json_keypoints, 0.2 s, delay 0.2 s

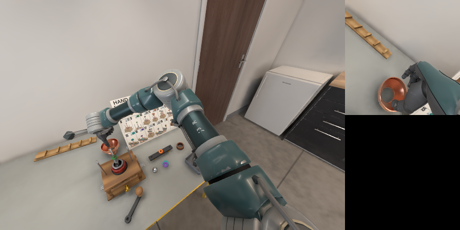R 664 17 98, 1 0 -100, 100 -1 1, 39, tips 15 10 124, 15 83 125, 6 44 74, -10 40 66, -22 39 59. Base. Camera 126 -50 586, 66 -44 -61, -56 -83 0
{"arm": {"points": [663.5, 17.3, 218.2, 634.9, 17.5, 98.0, 693.4, 16.8, 98.4], "thumb": [15.2, 10.0, 124.4], "index": [15.3, 83.1, 125.5], "middle": [6.3, 43.8, 73.8], "ring": [-10.1, 40.1, 65.9], "little": [-21.6, 38.7, 59.5]}, "base": [0.0, 0.0, 0.000]}

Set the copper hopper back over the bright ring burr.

{"arm": {"points": [663.6, 18.1, 216.3, 635.2, 18.4, 96.1, 693.5, 17.6, 96.5], "thumb": [15.2, 10.1, 124.4], "index": [15.4, 83.0, 125.5], "middle": [6.3, 43.8, 73.9], "ring": [-10.2, 40.1, 65.5], "little": [-21.4, 38.7, 59.5]}}
